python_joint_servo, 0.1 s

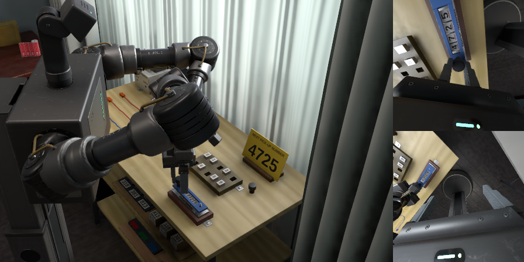R joints 125 17 -101 132 -67 24 -154, 371 -108 332, 0 0 -100, 0 -100 0, 110. L joints 91 17 -119 129 -66 -17 114, 352 149 84, 0 0 -100, -99 -10 0, 27. Torso joints 790. Base. Camera 375 -1055 1164, 3 81 -59, 100 -3 0
right.servo_j([2.178, 0.299, -1.771, 2.299, -1.162, 0.422, -2.684])
right.gripper.move(0.110)
left.servo_j([1.583, 0.297, -2.081, 2.254, -1.153, -0.300, 1.992])
left.gripper.move(0.027)
torso.move(0.790)
base.move(0.000, 0.000, 0.000)

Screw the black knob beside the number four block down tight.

right.servo_j([2.166, 0.294, -1.779, 2.302, -1.160, 0.402, -2.680])
left.servo_j([1.567, 0.295, -2.090, 2.237, -1.147, -0.312, 1.455])
left.gripper.move(0.023)
torso.move(0.797)
